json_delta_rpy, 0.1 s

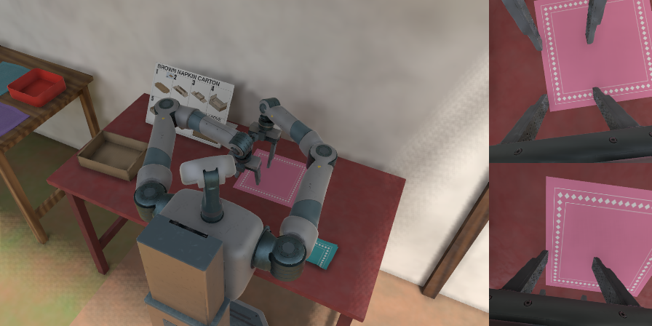R 611 89 856, -28 1 -96, 1 -100 -2, 85. L 499 90 856, 27 0 -96, 2 -100 0, 86. Base. Camera -619 -412 2158, 64 30 -70, 44 -90 2

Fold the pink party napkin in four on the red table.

{"right": {"position": {"x": 4.1, "y": -3.5, "z": 1.3}, "rotation": {"roll": 0.0, "pitch": -0.6, "yaw": 0.0}, "grip": 0.63}, "left": {"position": {"x": -0.5, "y": -4.0, "z": 1.4}, "rotation": {"roll": 0.0, "pitch": 0.8, "yaw": 0.0}, "grip": 0.63}}
